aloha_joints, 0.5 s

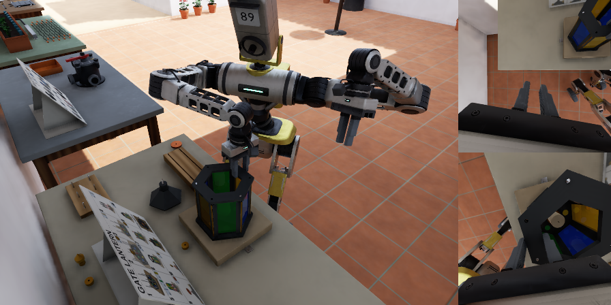R joints 107 6 -97 91 -74 84 24, 390 53 222, 0 1 -100, 86 -51 0, 34. L joints 138 80 -94 121 -75 105 -3, 347 339 388, 39 0 -92, -65 -71 -27, 20. Torso joints 357. Base. Camera 1084 302 873, -73 -30 -62, -37 93 -1
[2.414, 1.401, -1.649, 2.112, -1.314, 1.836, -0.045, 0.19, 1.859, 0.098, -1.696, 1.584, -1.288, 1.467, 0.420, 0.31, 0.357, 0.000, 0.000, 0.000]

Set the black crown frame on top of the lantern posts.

[2.414, 1.402, -1.649, 2.113, -1.314, 1.836, -0.044, 0.19, 1.853, 0.091, -1.707, 1.585, -1.300, 1.463, 0.426, 0.22, 0.357, 0.000, 0.000, -0.001]
